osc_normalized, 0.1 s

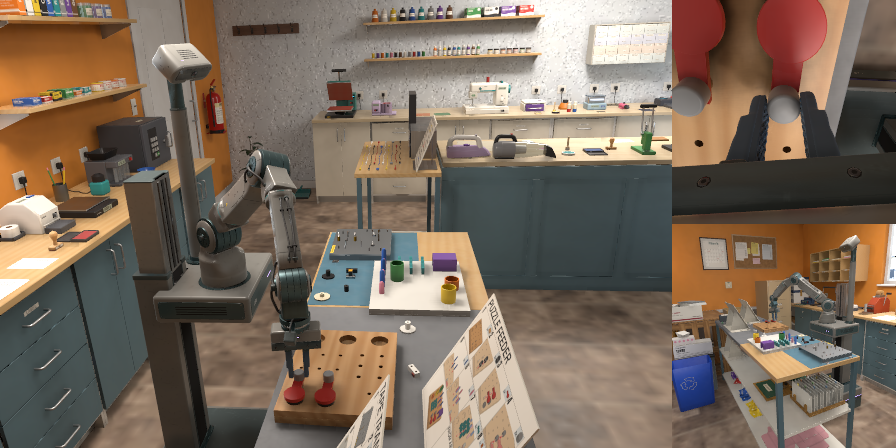R 376 -475 74, -1 1 -100, -99 -14 1, 24. Base. Camera 592 -1513 814, -10 94 -34, 99 9 -4

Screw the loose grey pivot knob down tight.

[0.000, 0.000, 0.000, 0.000, 0.000, 0.000, 0.74, 0.000, 0.000, 0.000]
